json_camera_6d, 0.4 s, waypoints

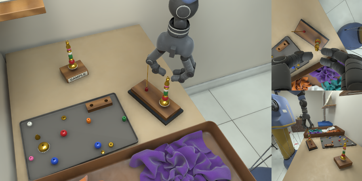R 110 -50 877, -5 66 75, 96 25 -15, 19, tips 0 -22 159, 15 20 161, -15 20 160. Base. Camera 820, 1 -66 -75
{"arm": {"position": [0.110, -0.050, 0.877], "rotation": [0.283, -0.712, 0.643, 0.958, 0.246, -0.148], "gripper": 0.019, "thumb": [0.000, -0.022, 0.159], "index": [0.015, 0.020, 0.161], "middle": [-0.015, 0.020, 0.160]}, "base": [0.000, 0.000, 0.000]}

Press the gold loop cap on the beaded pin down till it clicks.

{"arm": {"position": [0.101, -0.070, 0.872], "rotation": [0.496, -0.644, 0.583, 0.847, 0.505, -0.164], "gripper": 0.020, "thumb": [0.000, -0.022, 0.159], "index": [0.015, 0.020, 0.161], "middle": [-0.015, 0.020, 0.160]}, "base": [0.000, 0.000, 0.000]}
